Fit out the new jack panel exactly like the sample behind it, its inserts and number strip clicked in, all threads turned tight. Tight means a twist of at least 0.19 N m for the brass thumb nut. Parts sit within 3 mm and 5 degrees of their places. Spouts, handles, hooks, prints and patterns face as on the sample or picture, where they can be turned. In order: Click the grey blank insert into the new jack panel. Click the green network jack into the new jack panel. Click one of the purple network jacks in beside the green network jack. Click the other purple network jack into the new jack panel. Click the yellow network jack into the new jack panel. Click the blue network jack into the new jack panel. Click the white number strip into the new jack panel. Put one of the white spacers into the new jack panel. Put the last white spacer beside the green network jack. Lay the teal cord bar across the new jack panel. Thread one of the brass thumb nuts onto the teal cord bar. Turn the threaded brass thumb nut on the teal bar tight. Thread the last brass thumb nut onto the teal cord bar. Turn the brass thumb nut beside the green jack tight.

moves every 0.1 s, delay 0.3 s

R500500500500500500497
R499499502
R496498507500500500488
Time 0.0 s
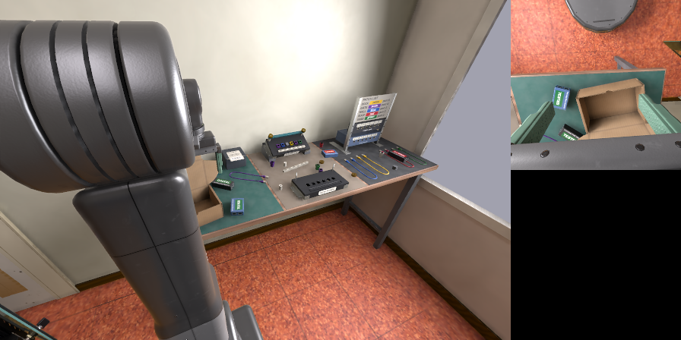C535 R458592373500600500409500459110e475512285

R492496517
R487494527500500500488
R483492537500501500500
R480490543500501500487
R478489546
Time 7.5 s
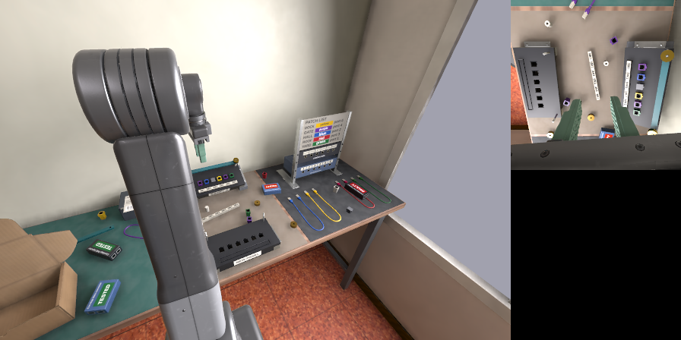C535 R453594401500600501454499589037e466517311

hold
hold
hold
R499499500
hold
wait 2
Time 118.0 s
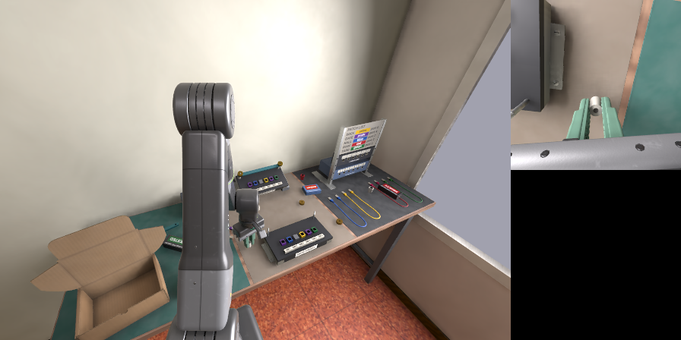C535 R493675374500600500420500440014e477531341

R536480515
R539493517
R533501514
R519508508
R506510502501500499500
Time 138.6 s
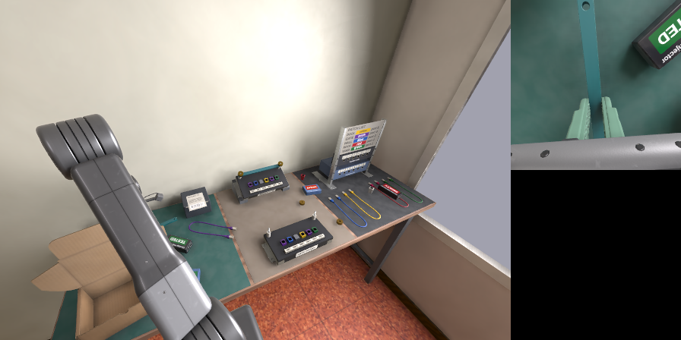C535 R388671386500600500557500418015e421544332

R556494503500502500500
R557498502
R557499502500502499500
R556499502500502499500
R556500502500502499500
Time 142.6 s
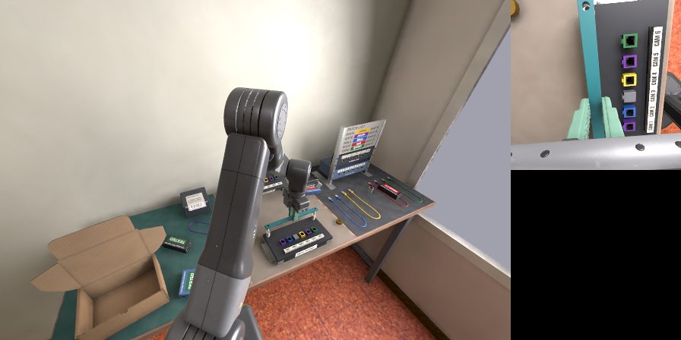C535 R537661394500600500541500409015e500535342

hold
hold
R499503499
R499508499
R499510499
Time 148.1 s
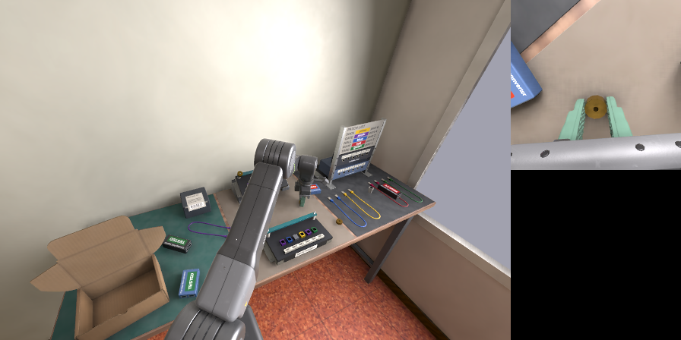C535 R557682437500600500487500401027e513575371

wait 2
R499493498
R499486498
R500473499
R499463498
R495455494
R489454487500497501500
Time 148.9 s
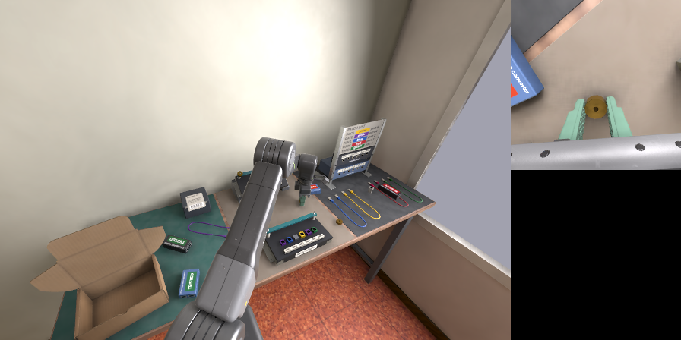C535 R557679437500600500487500401027e512573370

R480465475500488501500
R471480465500480500500
R466491460500474500500
R466496458500471500500
R466499458500469500500
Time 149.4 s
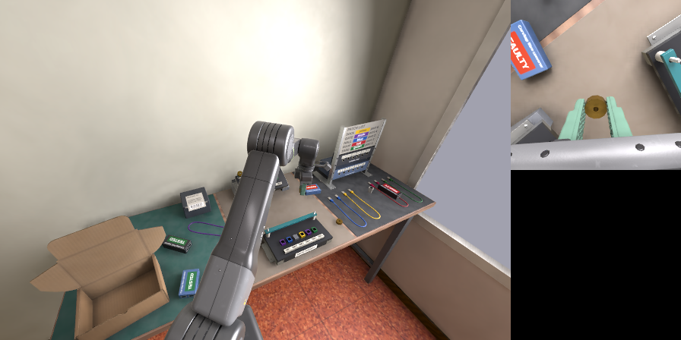C535 R552659431500600500495500400027e508557361

R465499458500467500500
R465499457500467500500
R465499457499468500500
R465499458499471500500
R466499459500474501500
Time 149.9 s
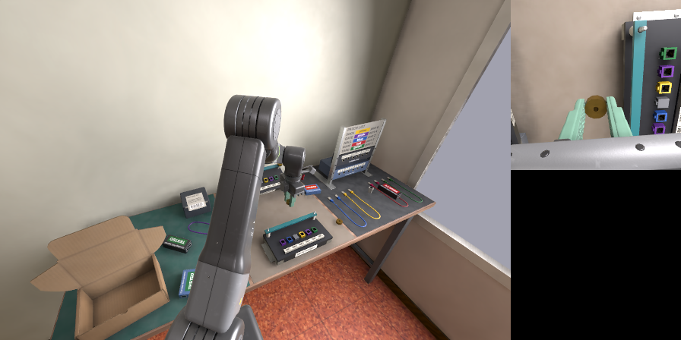C535 R534657409500600501549500413027e497538347

R470500463500479501500
R475502469500485500500
R485507482499492500500
R495510493
R499507499
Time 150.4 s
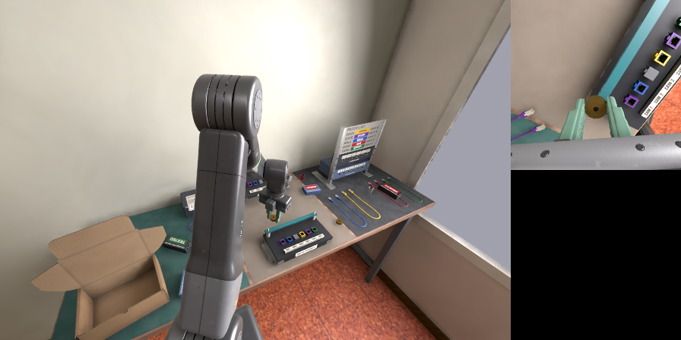C535 R516657387500600500586500450027e488527334

hold
hold
R500502500
R500505500501500500500
R500505500
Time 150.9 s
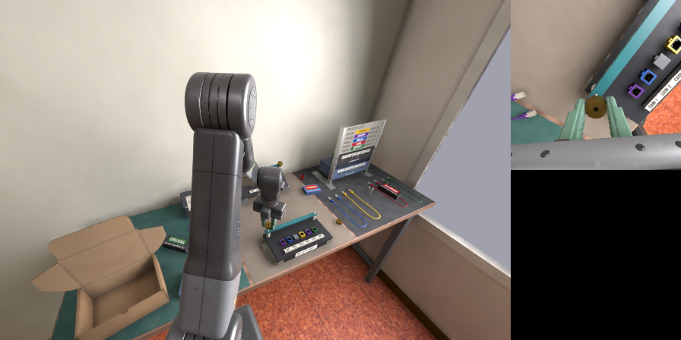C535 R512660382500600499590500456027e486527334

R499504499
R499502499
hold
hold
R500502499
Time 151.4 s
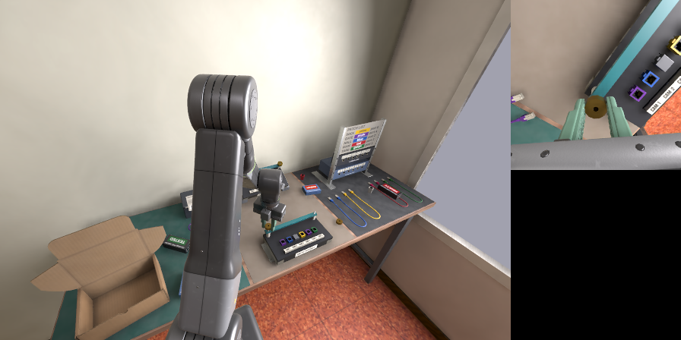C535 R512663383500600500590500456027e487528336

R500504499
R499504499
R499503499
hold
hold
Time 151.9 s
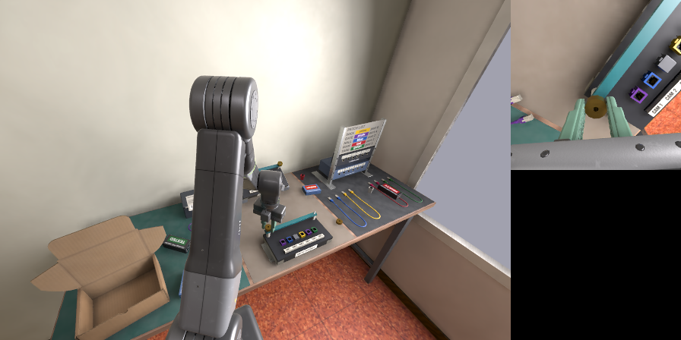C535 R512664383500600500590500456027e487529337

R499500500500523500500
R499500500500546500500
R499500500500553500500
R499500500500554500500
R499500500500554500500
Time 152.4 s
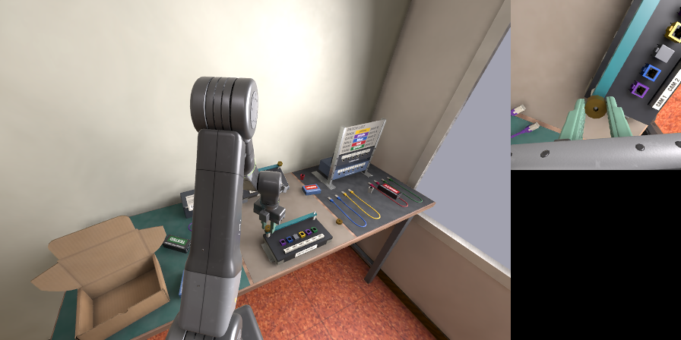C535 R512665383500600500577500436027e487529338

R499500500500554500500
R499500500500554500500
R499500500500554500500
R500500500500555500500
R500500500500555500500
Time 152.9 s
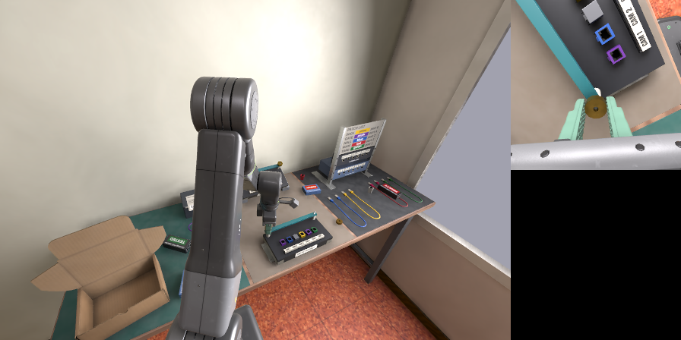C535 R512665383500600500485500401027e487529338

R500500500500554500500
R499500500500553500500
R499500500500554500500
R499500499500554500500
R500500499500554500500
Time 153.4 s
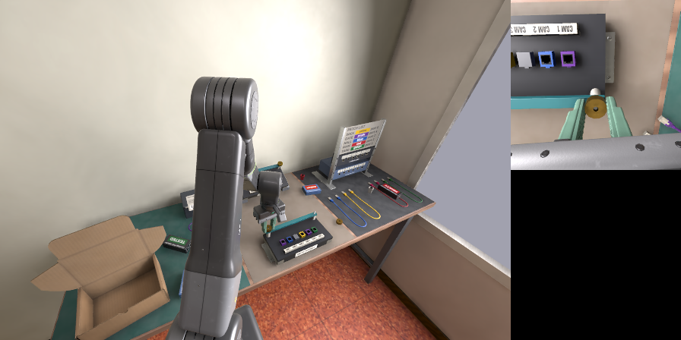C535 R512665383500600500407500462027e487529338

R500500499500554500500
R500500499500554500500
R499500499500554500500
R499500499500554500500
R499500499500554500500
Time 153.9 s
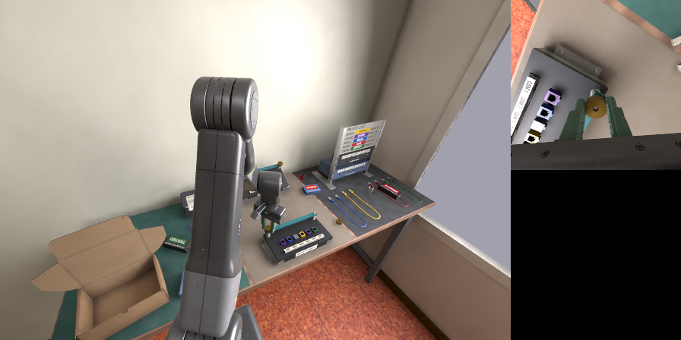C535 R512665383500600500420500560027e487529338

R499500499500554500500
R499500499500554500500
R499500499500554501500
R499500499500554501500
R499500499500554500500
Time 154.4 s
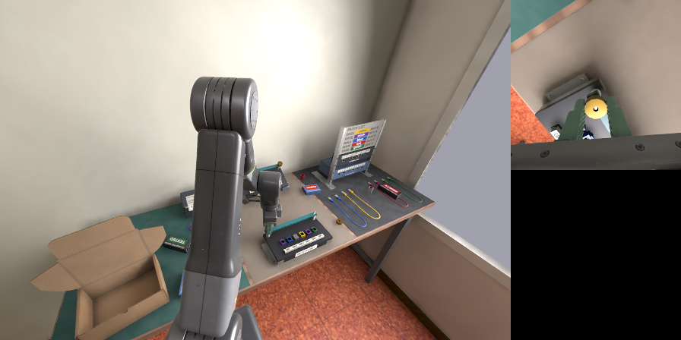C535 R512665383500600500510500600027e487529338

R499500499500554500500
R499500499500554500500
R499500499500550500500
R499500499500531500500
R499500499500511500500
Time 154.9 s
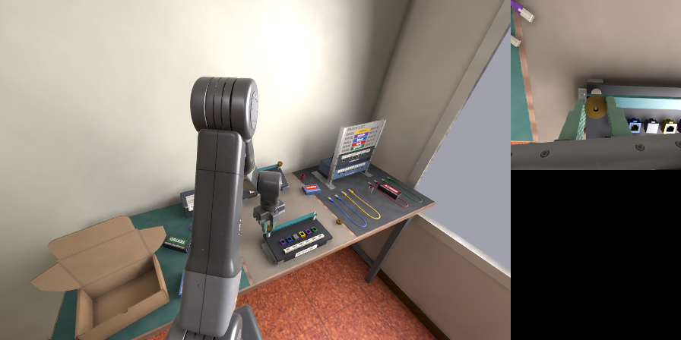C535 R512665383500600500590500543027e487529338

hold
hold
R499500499500500500510
R499500499500500500508
hold
hold
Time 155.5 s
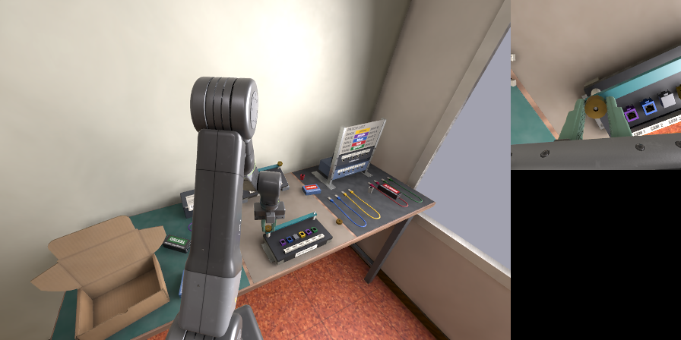C535 R512665383500600500600500506027e487529338

R500499500500496500500
R500499499500477500500
R500499499500457500500
R499499499500448500500
R499499499500446501500
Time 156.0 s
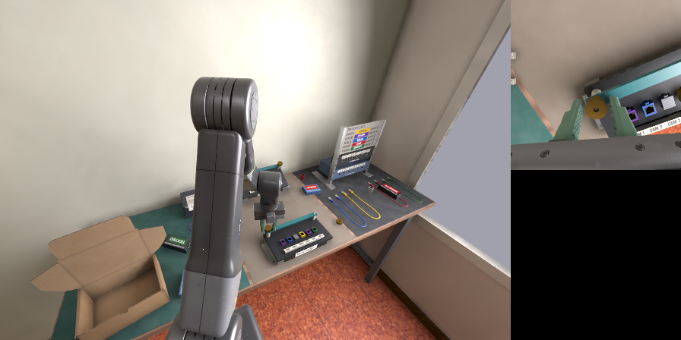C535 R512665383500600500599500513035e487529338

R499499499500446501500
R500500499501446500500
R500500499501446500500
R500499499500446500500
R499499499500446500500
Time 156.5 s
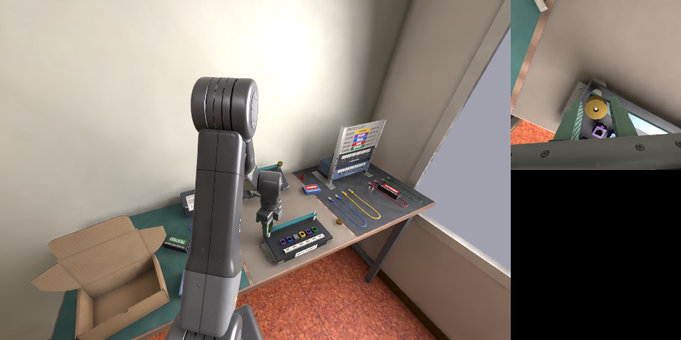C535 R512665383500600500543501590035e487529338

R499499499500446500500
R499499499500446500500
R500499499500446500500
R500499499500446500500
R500499499500447500500
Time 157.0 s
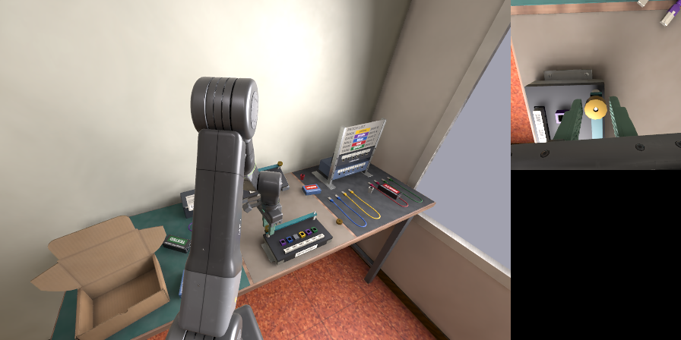C535 R512665383500600500445500584035e487529338

R499499499500447500500
R499499499500446500500
R499500499500446500500
R500500499501446500500
R500499499501446500500
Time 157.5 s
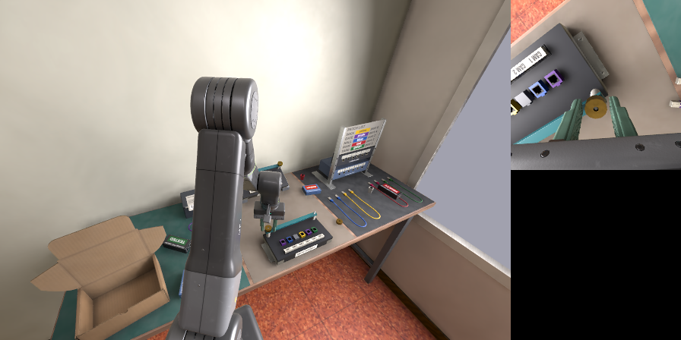C535 R512665383500600500400500497035e487529338

R499499499500446500500
R499499499500446500500
R499499499500446500500
R500499499500446500500
R500499499500446500500
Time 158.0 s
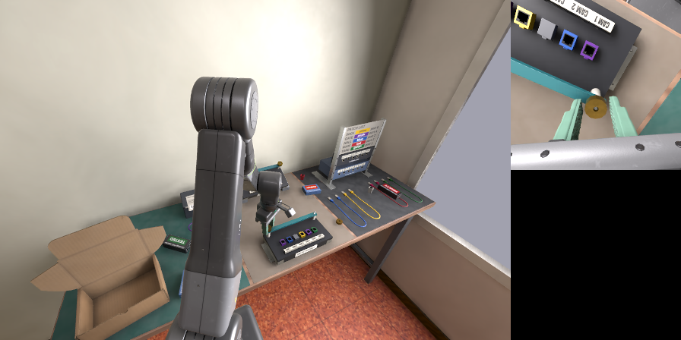C535 R512665383500600500452500413035e487529338

R500499499501446500500
R499499499501446500500
R499500499500446500500
R499500499500450500465
R500499499500469500500
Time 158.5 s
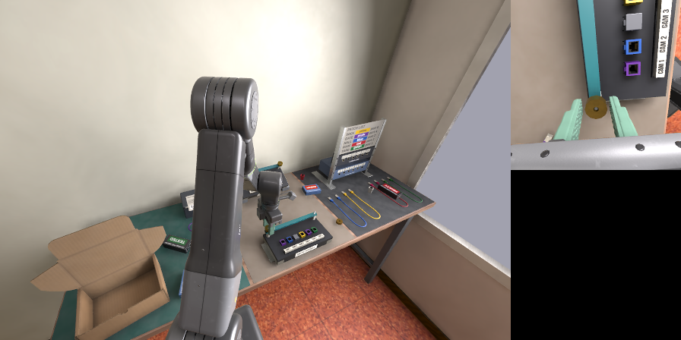C535 R512665383500600500550500413035e487529338

R500499499
hold
R499499500501504500500
R499499500500523500500
R499499499500543500500
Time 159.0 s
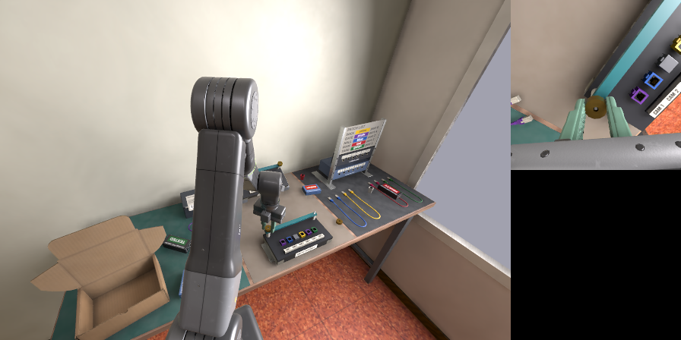C535 R512665383500600500590500455026e487529338

R499499499500552500500
R499499499500554500500
R499499499500554499500
R499499500500554500500
R499499500500554500500
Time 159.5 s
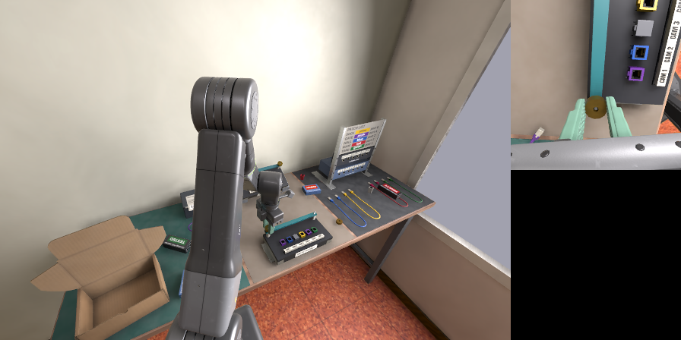C535 R512665383500600500545500411026e487529338

R499499500500554500500
R499499500500554500500
R499499500500554500500
R499499500500554500500
R499499500500554500500
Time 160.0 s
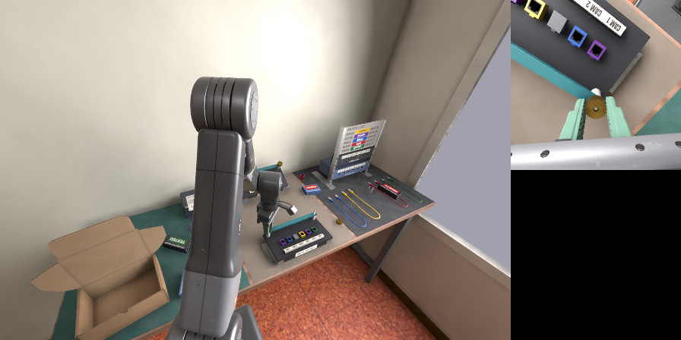C535 R512665383500600500446500416026e487529338

R499499500500554500500
R499499500500554500500
R499499500500554500500
R499499500500554500500
R499499500500554500500
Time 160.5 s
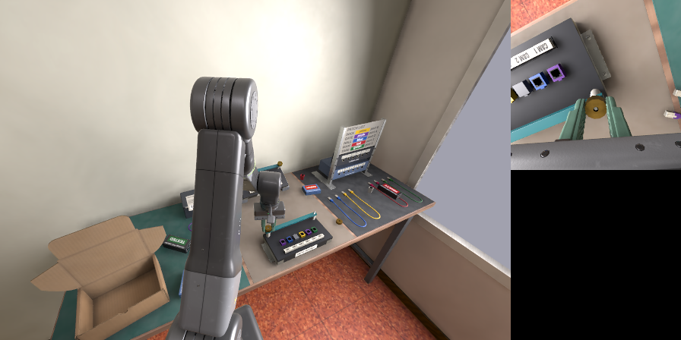C535 R512665383500600500400500502026e487529338

R499499500500554500500
R499499500500554500500
R499499499500554500500
R499499499500554500500
R499499499500554500500
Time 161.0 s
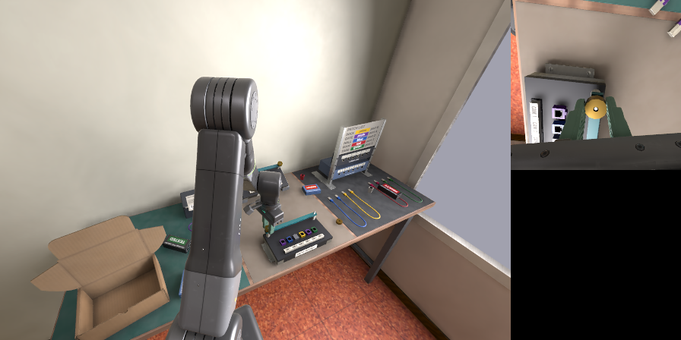C535 R512665383500600500450500587026e487529338

R499499500500554500500
R499499500500554500500
R499499500500554500500
R499499499500554500500
R499499499500554500500
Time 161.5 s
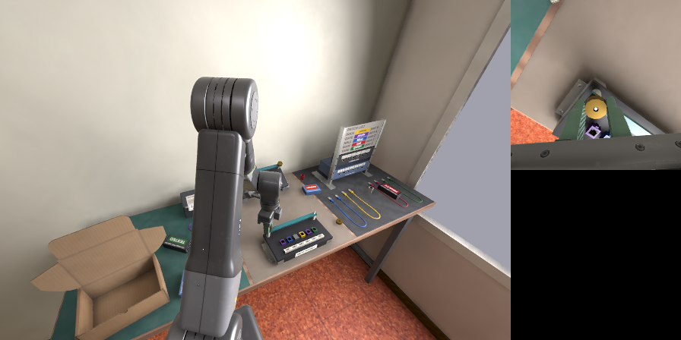C535 R512665383500600500549500587026e487529338

R499499499500550500500
R499499499500531500500
R499499499500511500500
hold
hold
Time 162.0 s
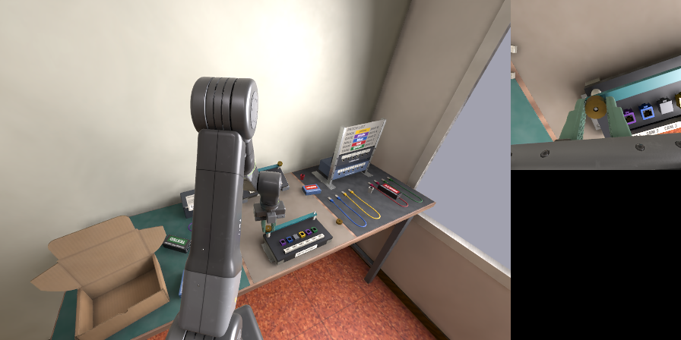C535 R512665383500600500599500510026e487529338

R499499499500500500510
hold
hold
hold
R500499499500496500500
R500499499500477500500
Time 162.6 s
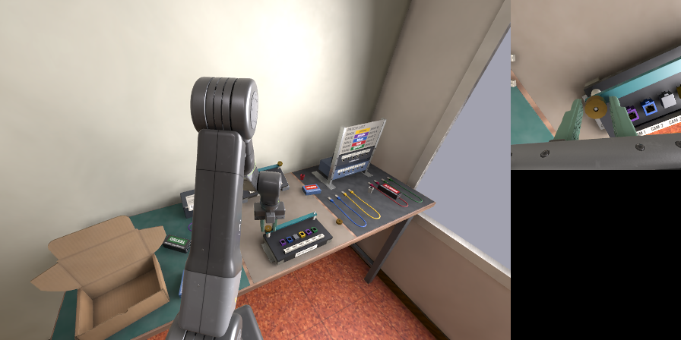C535 R512665383500600500600500506036e487529338

R500500499500457500500
R499500499500448500500
R499499499500446500500
R499499499500446500500
R500499499500446501500
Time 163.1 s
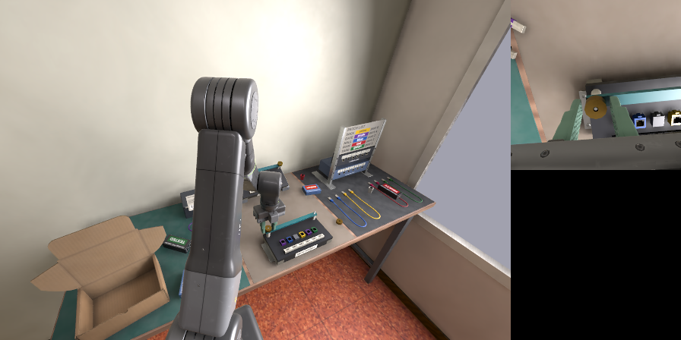C535 R512665383500600500588500548036e487529338

R500499499500446501500
R500499499500446500500
R499500499500446500500
R499500499500446500500
R499499499501446500500
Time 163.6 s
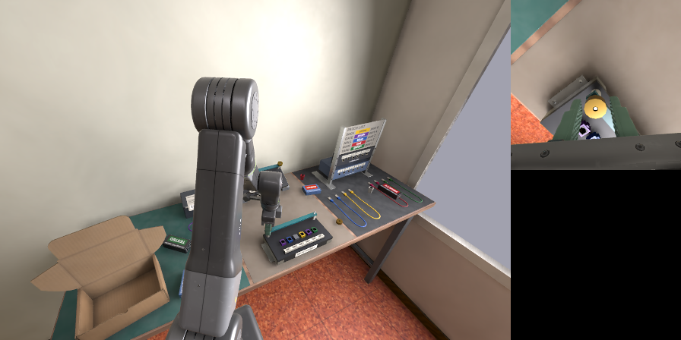C535 R512665383500600500504501600036e487529338

R499499499501446500500
R500499499500446500500
R500499499500446500500
R500499499500446500500
R499499499500446500500
